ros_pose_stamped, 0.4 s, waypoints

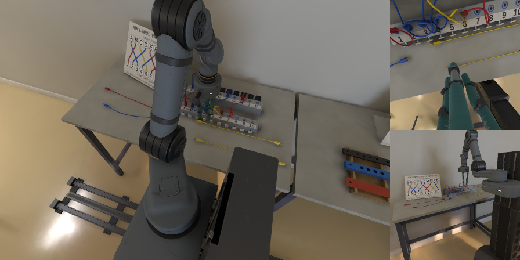R 96 -424 152, 0 1 -100, -86 -50 -1, 30. Base. Camera -37 101 797, 19 -54 -82, -95 -32 0
pose: {position: {x: 0.0957, y: -0.4240, z: 0.1521}, orientation: {x: -0.867, y: 0.498, z: 0.002, w: 0.005}}
gripper: {position: 0.0298}
base: {forward: 0.0000, left: 0.0000, turn_left: 0.000}

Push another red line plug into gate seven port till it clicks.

pose: {position: {x: 0.0960, y: -0.4240, z: 0.1520}, orientation: {x: -0.867, y: 0.498, z: 0.002, w: 0.005}}
base: {forward: 0.1156, left: -0.0011, turn_left: -0.002}
